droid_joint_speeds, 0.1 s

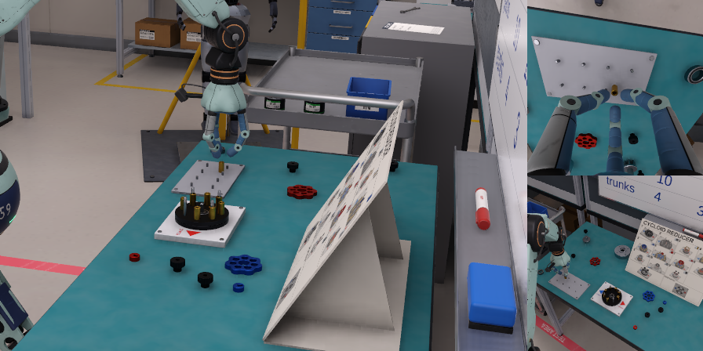R joints -37 34 98 -8 41 -29, 395 316 57, 0 0 -100, 30 95 0, 20, tips 0 -18 147, 16 9 147, -16 9 147. Torso joints 262. Base. Camera 957 -1376 656, -25 90 -34, 96 28 5

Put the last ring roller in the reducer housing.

[0.00, 0.04, 0.00, -0.01, -0.04, 0.01, 0.86, 0.000, 0.000, 0.000, 0.000, 0.000, 0.000, 0.000, 0.000, 0.000, 0.000, 0.000, 0.000, 0.00]
